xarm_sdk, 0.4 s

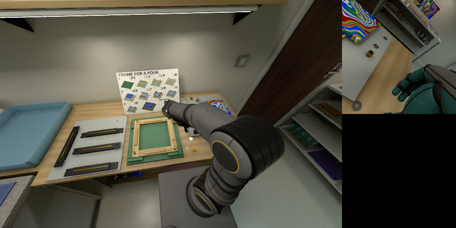R 338 -11 124, 2 -2 -100, -20 -98 1, 29, tips 13 18 105, 18 60 106, 4 60 105. Base. Head -9 49. Camera 16 147 654, 65 -10 -75, -15 -99 0
arm.set_servo_cartesian([337.6, -11.4, 123.6, 179.2, -1.2, -11.6])
arm.set_gripper_position(309)
arm.move_thumb(12.7, 18.1, 104.6)
arm.move_index(17.9, 60.2, 105.6)
arm.move_middle(3.5, 59.9, 105.0)
base.move(0.0, 0.0, 0.0)
head.move(-8.6, 48.7)

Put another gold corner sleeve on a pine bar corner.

arm.set_servo_cartesian([388.5, -133.9, 112.9, 179.8, -0.6, -25.4])
arm.set_gripper_position(306)
arm.move_thumb(12.8, 18.2, 104.6)
arm.move_index(17.9, 59.8, 105.6)
arm.move_middle(3.6, 59.8, 105.0)
base.move(0.0, -0.1, 0.0)
head.move(-8.5, 48.6)
